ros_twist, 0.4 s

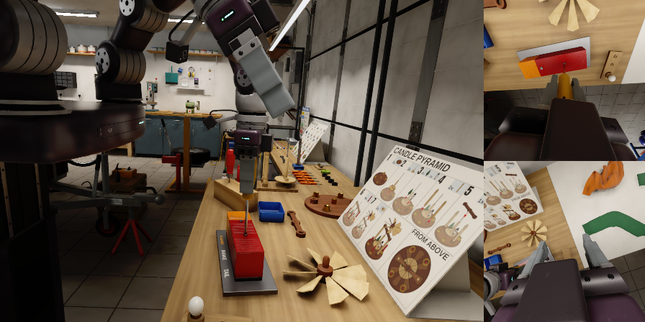R 438 -263 380, 56 -10 -82, -18 -98 0, 70. L 413 -34 200, 1 -1 -100, -24 -97 1, 27. Base. Camera 388 -634 386, 1 98 -22, 100 0 5

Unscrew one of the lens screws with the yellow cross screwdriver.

right_twist: {linear: {x: 0.000, y: 0.000, z: 0.000}, angular: {x: 0.00, y: 0.00, z: 0.00}}
right_gripper: {position: 0.070}
left_twist: {linear: {x: 0.000, y: 0.004, z: 0.000}, angular: {x: -0.03, y: 0.01, z: 2.08}}
left_gripper: {position: 0.000}
cmd_vel: {linear: {x: 0.000, y: 0.000}, angular: {z: 0.000}}
